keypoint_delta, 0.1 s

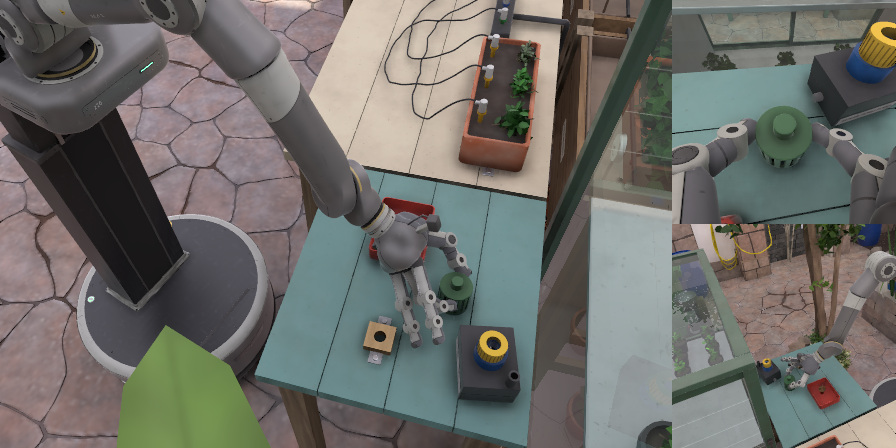R 173 893 522, 71 61 -35, -44 0 -90, 52, tips 0 -39 176, 30 122 160, 0 36 178, -30 120 161. Camera 947, -4 80 60, 100 5 0

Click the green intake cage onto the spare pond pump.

R499499500494500487508500515t500535488i500492506m500451478r500492506
